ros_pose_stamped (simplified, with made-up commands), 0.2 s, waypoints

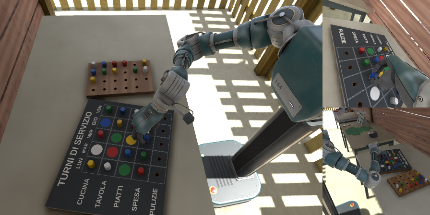R 524 -1 63, 0 1 -100, 92 40 0, 13, tips 15 32 124, 24 60 126, 6 59 125, -10 43 56, -22 42 51. Base. Camera 574 315 715, -16 -55 -82, -98 18 7
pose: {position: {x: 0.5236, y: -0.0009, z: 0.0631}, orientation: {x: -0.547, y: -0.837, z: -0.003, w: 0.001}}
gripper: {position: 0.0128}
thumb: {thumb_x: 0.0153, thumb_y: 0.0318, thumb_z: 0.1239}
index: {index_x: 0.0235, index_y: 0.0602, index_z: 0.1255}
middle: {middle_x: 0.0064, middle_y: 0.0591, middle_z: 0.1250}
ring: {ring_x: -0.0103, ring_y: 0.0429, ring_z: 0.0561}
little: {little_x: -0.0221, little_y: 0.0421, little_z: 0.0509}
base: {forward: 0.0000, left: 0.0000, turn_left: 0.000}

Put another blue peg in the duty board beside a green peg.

pose: {position: {x: 0.5234, y: -0.0010, z: 0.0568}, orientation: {x: -0.547, y: -0.837, z: -0.003, w: 0.001}}
gripper: {position: 0.0000}
thumb: {thumb_x: 0.0163, thumb_y: 0.0423, thumb_z: 0.1209}
index: {index_x: 0.0224, index_y: 0.0537, index_z: 0.1236}
middle: {middle_x: 0.0062, middle_y: 0.0556, middle_z: 0.1237}
ring: {ring_x: -0.0104, ring_y: 0.0432, ring_z: 0.0560}
little: {little_x: -0.0215, little_y: 0.0414, little_z: 0.0514}
